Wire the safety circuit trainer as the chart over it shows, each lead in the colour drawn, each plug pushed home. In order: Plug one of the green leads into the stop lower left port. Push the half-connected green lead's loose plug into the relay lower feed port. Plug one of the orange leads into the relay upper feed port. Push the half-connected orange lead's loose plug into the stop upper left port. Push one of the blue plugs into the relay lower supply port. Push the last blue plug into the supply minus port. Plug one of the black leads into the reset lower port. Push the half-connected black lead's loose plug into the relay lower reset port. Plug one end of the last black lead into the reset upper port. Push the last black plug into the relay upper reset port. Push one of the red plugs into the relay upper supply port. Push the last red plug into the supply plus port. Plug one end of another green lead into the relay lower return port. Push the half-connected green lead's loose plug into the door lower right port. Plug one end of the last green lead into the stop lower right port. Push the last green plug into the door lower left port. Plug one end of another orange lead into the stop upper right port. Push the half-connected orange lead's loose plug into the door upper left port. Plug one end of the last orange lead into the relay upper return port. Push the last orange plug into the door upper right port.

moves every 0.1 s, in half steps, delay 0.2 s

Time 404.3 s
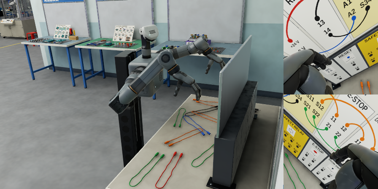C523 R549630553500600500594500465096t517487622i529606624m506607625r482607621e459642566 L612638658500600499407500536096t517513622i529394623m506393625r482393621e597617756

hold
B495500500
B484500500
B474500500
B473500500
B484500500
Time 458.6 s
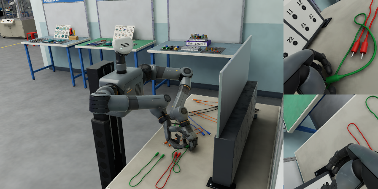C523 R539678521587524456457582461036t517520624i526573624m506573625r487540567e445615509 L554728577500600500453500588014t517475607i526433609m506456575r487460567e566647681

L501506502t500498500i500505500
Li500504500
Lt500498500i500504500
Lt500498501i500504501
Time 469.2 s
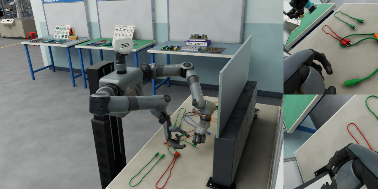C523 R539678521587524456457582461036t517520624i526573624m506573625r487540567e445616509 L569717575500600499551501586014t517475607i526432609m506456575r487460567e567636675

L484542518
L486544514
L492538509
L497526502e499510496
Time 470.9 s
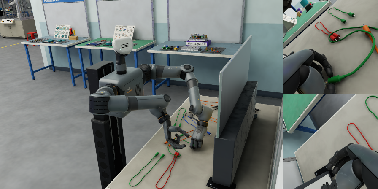C523 R539678521587524456457582461036t517520624i526573624m506573625r487540567e445616509 L566728578500600500552500586005t518470607i525439608m506456575r487460567e567640675

Li500504500
Lt500500499i500501500
Lt500496498i500503498m500500497r500500498
Lt501493497i500506496r500500497
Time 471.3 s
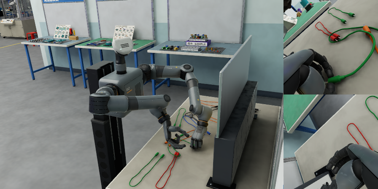C523 R539678521587524456457582461036t517520624i526573624m506573625r487540567e445616509 L566728578500600500552500586002t518468607i525443609m506456575r487460567e567640675

Lt501492497m500500497
R504500505 L500504503t501492498i499507497m500500497r500500497
R507502525502496499500 L500494503m500500497r500500497
R513506551503492498500 L501478502500498500500m500500497r500500497
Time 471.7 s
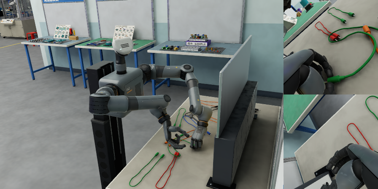C523 R539678521587524456457582461036t517520624i526573624m506573625r487540567e445616509 L566728578500600500552500586000t517467606i525444607m506456572r487460564e567640675

R520508583506488495500 L508448501498494501500t502492497i499508496m500500497r500500497
R526510607508484494500e573506508 L515420503497488502500
R528510618508482494500e586508516 L522400505492478506500m500500497r500499497
R526512620506482495500e591512522 L531390506486470514500
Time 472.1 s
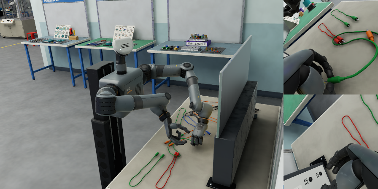C523 R543679534590523463462584461036t517520624i526573624m506573625r487540567e451617509 L567721578500600499549501587000t517467607i525444608m506456568r487460560e567637677

R528512618506482495500e592514529 L539398510472466522500t502491497m500500497r500499498
R528512618508482494500 L539414510463464527500
R528510618509482495500 L532444511467472523500
R528512613509482495500 L521470507475482517500m500499499r500499499
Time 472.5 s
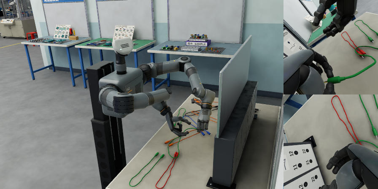C523 R549682560595521476471587461036t517520624i526573624m506573625r487540567e471619514 L573699579490598483527519594000t516467607i525444608m506456565r487458557e565630689

R538518593506486495500 L508490501486492508500
R546522568505488496500
R547522537
R540520509
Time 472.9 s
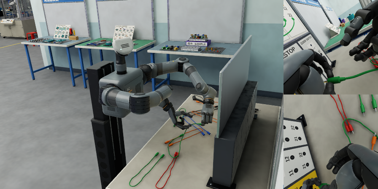C523 R557685582598518488478590462036t517520624i526573624m506573625r487540567e489625524 L577692580483593467514535593000t516466607i525444608m506455563r486457556e563633699

R523512497 L500500500
R508504497
hold
hold
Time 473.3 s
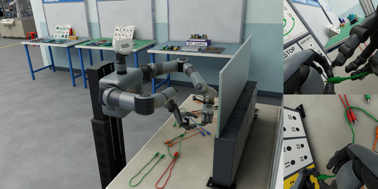C523 R564688585598518490479590463036t517520624i526573624m506573625r487540567e494629528 L577692580483593467514535593000t516466607i525444608m506455563r486457556e563633698

hold
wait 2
L497500500
hold
hold
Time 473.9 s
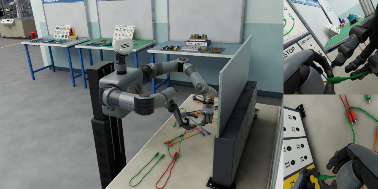C523 R564688585598518490479590463036t517520624i526573624m506573625r487540567e494629528 L577692580483593467514535593000t516466607i525444608m506455563r486457556e563633698

Lt503491496
hold
R506504501500502497500t500505500i500496500m500495500
R519512498498506494500e517502518
R529518495497510492500t500505500i500496500m500495500e522508521 L499500498e500494497
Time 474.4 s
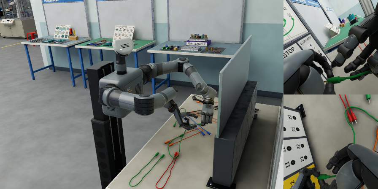C523 R564688585598518490479590463036t517520624i526573624m506573625r487540567e494629528 L577693580483593467514535593000t516466607i525444608m506455563r486457556e563633698

R533518494495510491500t500501500m500499500
R525516496498508494500t500504499m500498499r500500499
Rt500501500i500499500m500498500r500501500
Rt500503500m500498500
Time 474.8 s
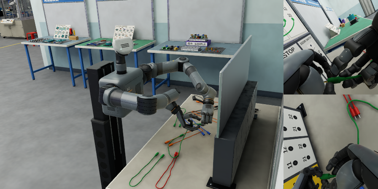C523 R569691583598513484482591462026t517525624i525569624m506568625r487540567e497631532 L577692580483593467514535593000t517466607i525444608m506455563r486457556e563632698

Rt500508498i500496499m500496499r500500498
Rt500501500i500500501m500499500r500499500
Rt500507498i500496499m500496499r500500499
Rt500500501i500498500m500497501r500500501
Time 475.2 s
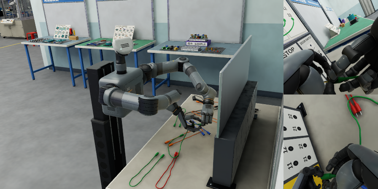C523 R571692583598512482482591462020t517529623i525567624m506565624r487541566e498632532 L576693580483593467514535593000t517466607i525444608m506455563r486457556e563633698

Rt500501501i500495500m500496501
Rt500500502i500498501m500496501
Rt500503501i500496501m500495500
Rt500505500i500495500m500494500
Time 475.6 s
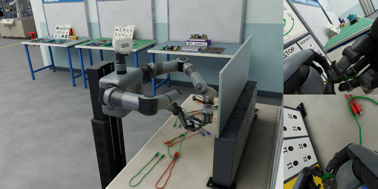C523 R571692583598512482482591462014t517532623i525564624m506561625r487540566e498632532 L576693580483593467514535593000t517466607i525444608m506455563r486457556e563633698

Rt500506500i499494500m500494500
Ri500499500m500494500
Rt500501499i500499499m500494499
Rm500493499 Lt504491496
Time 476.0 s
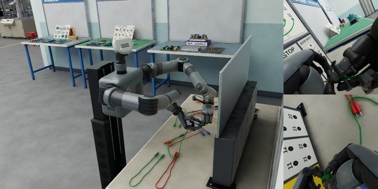C523 R571692583598512482482591462007t517535624i525560625m506556625r487540566e498632532 L576693580483593467514535593000t517466607i525444608m506455563r486457556e563633698

Rt501513496i499491498m500494497r500500499
Rt503526491i499486496m500490494r500500497
Rt504535484i498481492m500486490
Rt504531486i498482493m500488492r500500497
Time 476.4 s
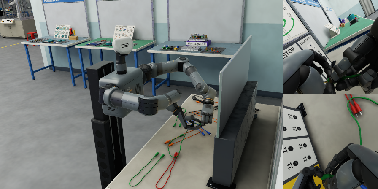C523 R571692583598512482482591462005t517535624i525560625m506551626r487540566e498632532 L576693580483593467514535593000t517466607i525444608m506455563r486457556e563633698

Rt503524490i499484494m500492495r500500497
R500500500r500500497
Rr500500497
Rr500500497
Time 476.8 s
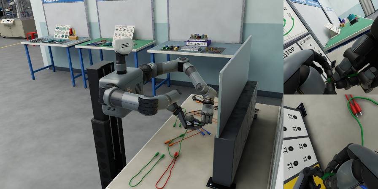C523 R571692583598512482482591462000t516539623i525561626m506548623r487540562e498632532 L577693580483593467514535593000t518467607i525444608m506455563r486457556e563633698

hold
Rr500501498 Lt501495498i499504498
Rt504524490 Lt501500500i500501500
Rt504526488i499482493m500492495r500501499 Lt500501500i500499500
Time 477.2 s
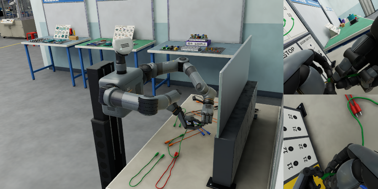C523 R571692583598512482482591462000t516539623i525561626m506548623r487540559e498632532 L576693580483593467514535593000t518467607i525444608m506455563r486457556e563633698

Rr500501499 Lt500501500i500498500
Rr500501499 Lt500501499i500497499
Rt503522490i499484494m500494496r500501499 Lt500502500i500497500
L500500500t500508500i501491500m500501504r500501504
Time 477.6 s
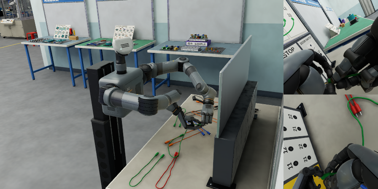C523 R571692583598512482482591462000t516540623i525561626m506548622r487542557e498632532 L576693580483593467514535593003t518469608i525443608m506455563r486457556e563633698

Lt500509501i501492501m500500506r500502506
Lt500505500m500500506r500502507
Lt500499500i500497501m500500506r500501505
L502498499m500500505r500500504
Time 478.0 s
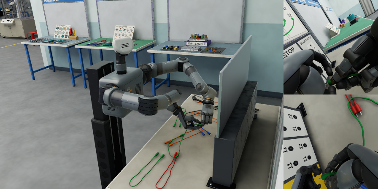C523 R571692583598512482482591462000t516540623i525562626m506548622r486543556e498632532 L576693580483593467514535593011t518474608i525437608m506456565r487458558e563633698

L504496499m500500504
L512488503501498502500r500500502
L524476511
R502502499498500501500 L533470535506496498500
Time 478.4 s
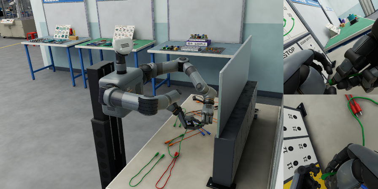C523 R571692583598512482482591462000t516540623i525562626m506548622r486543556e498632532 L577692580483593467514535593015t518476608i526432609m506456573r487460565e563633698

R503504495497502502500 L534474568513492494500
R513516487492506506500 L532476595518490493500e469454558
R526534472487510513500 L529480610519488492500e461454564
R536548459484514518500 L528482613519488492500m500500501e455462566
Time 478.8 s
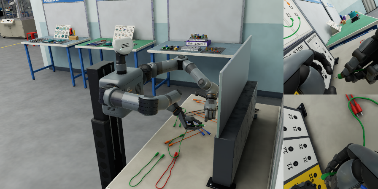C523 R571693582598512482481590461000t516540623i525562626m506548622r486543556e498632533 L583687587485595472511530595014t518475608i526432609m506456574r487460567e561629703

R541554449482516522500 L528484613522488493500e453468560
R542558446480516523500t504523490i499482493m500493496 L530484612522488493500e454472552
R542556446480516523500t503522491i499483494m500494497 L530484612522488493500
R532546457484514518500t504523490m500493496 L526484600521490494500
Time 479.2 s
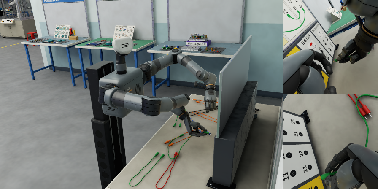C523 R577700576594520473469584455000t516540623i525562626m506548622r486543556e502636537 L589684608492598482505518598014t518475608i526432609m506456575r487460567e552620717

R522530473489510512500i499482494 L519488579516492495500
R512514486495504507500t504526488i498481493m500492495 L510492548510494497500
Rt503522491i499483494m500494497 L503498520
hold
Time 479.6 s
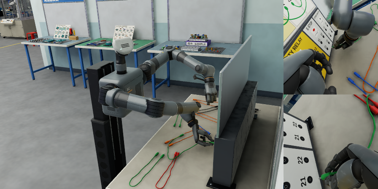C523 R585712565586529459451571449000t516540623i525562626m506548622r486543556e506642545 L596680633499600497496503600014t518475608i526432609m506456575r487460567e543617726

R499500498500500500500 L500500497
R500500500
hold
hold
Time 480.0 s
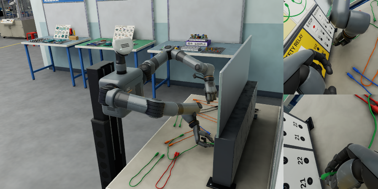C523 R585713564586530458450570449000t516541623i525562626m506548623r486543556e507642545 L596680635500600500495500600014t518475608i526432609m506456575r487460567e542616727

R501500504 L500498503
hold
hold
hold
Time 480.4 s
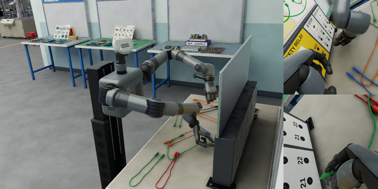C523 R586713564586530458450570448000t516541623i525562626m506548623r486543556e507642545 L596680636500600500495500600014t518475608i526432609m506456575r487460567e542616727

R508498488498498497500
R520498477496496495500
R523498474498496494500
R524500479499496496500
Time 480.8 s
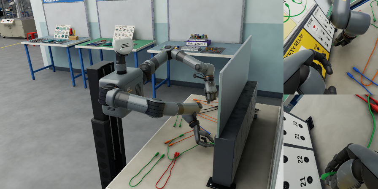C523 R586713563586529458451570448000t516541623i525562626m506548623r486543556e507642545 L596680636500600500495500600014t518475608i526432609m506456575r487460567e541616727

R523500481
R522500485
R518500488
R523500484t504524489i498481493m500492495 L500500497
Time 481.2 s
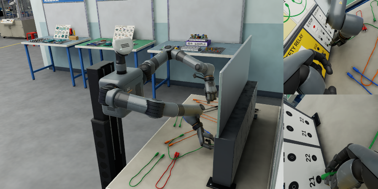C523 R592712558588526460454570446000t516541623i525562626m506548623r486543556e506642545 L596680636500600500495500600014t518475608i526432609m506456575r487460567e541616727

R523500484t505527487i498479492m500491494
R525498483t505530485i498478491m500489494 L503502498
R522500485
R517500486m500490494
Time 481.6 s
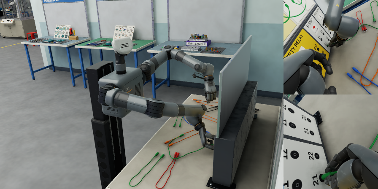C523 R594712557588527460454570446000t516541623i525562626m506548622r486543556e507643546 L596680636500600500495500600014t518475608i526432609m506456575r487460567e541616727

hold
hold
R514500489t505525488i498481493m500493496r500500501
R510500490t502507496i500493497m500506500r500499504
R505500493t501487501i501506499m500521503r500498508
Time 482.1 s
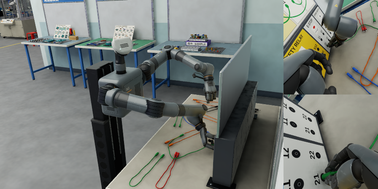C523 R595712557588527460454570446000t516542623i525562626m506547622r486543556e507643546 L596680636500600499495500600014t518475608i526432609m506456575r487460567e541616727

R498502497t501479501i501509499m500525503r500500507
R488500502t501476501i501511499m500523502r500500506
R477500510t500487501i501507500m500511500r500499503
R463496521t500496500m500502500
